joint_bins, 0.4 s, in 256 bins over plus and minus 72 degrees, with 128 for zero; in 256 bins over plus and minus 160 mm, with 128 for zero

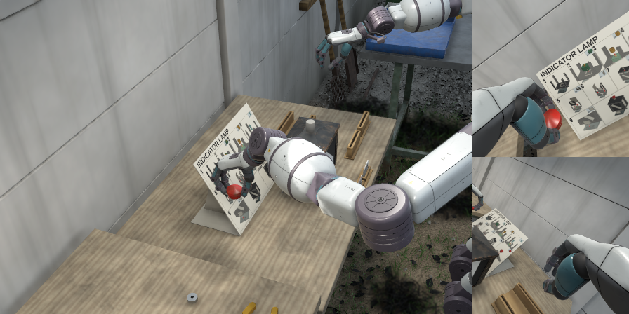R joints 75 80 -69 116 59 -25 25, 690 -350 1098, 38 18 -91, 82 38 42, 16, tips 22 40 153, 34 76 154, 9 77 154. L joints 77 59 -72 98 47 -56 48, 780 340 973, 5 0 -100, -100 0 -5, 42, tips 22 -26 153, 34 -89 155, 9 -88 154. Torso joints 532. Base. Camera 170 1526 2029, 37 -73 -57, -91 -41 -6

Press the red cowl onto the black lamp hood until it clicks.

128 128 128 128 128 128 128 36 128 128 128 128 128 128 128 128 128 132 121 128 142 122 111 142 60 128 128 128 128 128 128 128 128 128 128 128 128 128
